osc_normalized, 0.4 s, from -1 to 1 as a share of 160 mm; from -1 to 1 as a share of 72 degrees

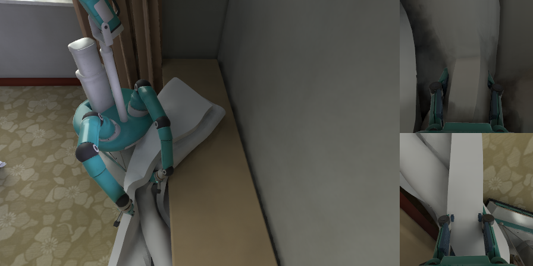R 513 -393 510, 0 0 -100, -93 -38 0, 31. L 437 -179 439, -43 -41 -80, -55 -58 60, 52. Camera 952 -527 1841, -29 53 -80, 79 60 11

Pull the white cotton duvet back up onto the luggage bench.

[0.001, 0.005, 0.266, 0.000, 0.000, 0.000, 0.55, -0.002, -0.002, 0.268, -0.002, 0.001, 0.000, 0.14]
